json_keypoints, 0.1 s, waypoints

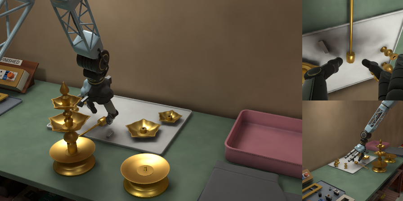R 696 371 57, 20 27 -94, -21 95 23, 57, tips 0 -42 176, 30 124 157, 0 38 178, -30 125 157. Base. Camera 47 -746 780, 55 69 -46, 78 -63 -2
{"arm": {"points": [672.2, 338.6, 170.4, 703.9, 334.5, 48.6, 687.8, 407.3, 66.0], "thumb": [0.0, -41.5, 175.9], "index": [30.3, 124.4, 157.3], "middle": [0.0, 38.4, 178.0], "ring": [-30.3, 124.7, 156.7]}, "base": [0.0, 0.0, 0.000]}

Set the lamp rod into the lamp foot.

{"arm": {"points": [671.9, 338.9, 164.4, 703.1, 337.8, 43.3, 688.3, 404.6, 59.3], "thumb": [0.0, -37.8, 175.9], "index": [30.3, 124.6, 157.2], "middle": [0.0, 34.8, 177.9], "ring": [-30.3, 124.4, 156.6]}, "base": [0.4, 0.0, 0.000]}
